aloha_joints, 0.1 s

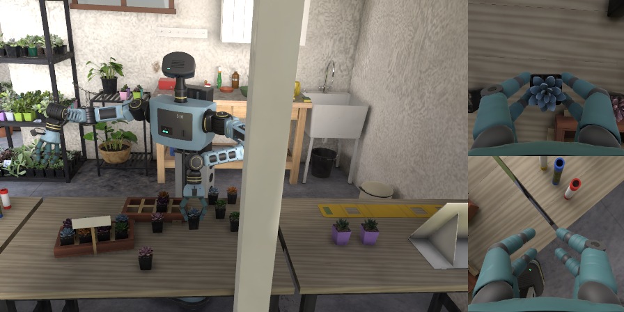R joints 54 69 -35 100 -113 94 -55, 531 -420 212, 36 -10 -93, -26 -97 1, 30, tips 19 -23 131, 19 23 131, -19 23 131, -19 -23 131. L joints 83 65 -91 112 -113 79 -13, 500 301 96, 28 14 -95, 46 -89 1, 42, tips 19 29 131, 19 -29 131, -19 -29 131, -19 29 131. Torso joints 669. Base. Camera 1606 856 886, -87 -31 -39, -36 93 5
[1.447, 1.140, -1.585, 1.956, -1.978, 1.384, -0.223, 0.37, 0.019, 0.029, 0.131, 0.019, -0.029, 0.131, -0.019, -0.029, 0.131, -0.019, 0.029, 0.131, 0.944, 1.197, -0.619, 1.745, -1.975, 1.647, -0.958, 0.27, 0.019, -0.023, 0.131, 0.019, 0.023, 0.131, -0.019, 0.023, 0.131, -0.019, -0.023, 0.131, 0.669, 0.000, 0.000, 0.000]

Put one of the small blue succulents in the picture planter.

[1.544, 1.073, -1.505, 1.981, -1.877, 1.548, -0.186, 0.24, 0.019, 0.020, 0.129, 0.019, -0.014, 0.127, -0.019, -0.014, 0.127, -0.019, 0.015, 0.128, 0.944, 1.196, -0.619, 1.743, -1.975, 1.647, -0.960, 0.26, 0.019, -0.023, 0.131, 0.019, 0.023, 0.131, -0.019, 0.022, 0.131, -0.019, -0.022, 0.131, 0.669, 0.000, 0.000, 0.000]
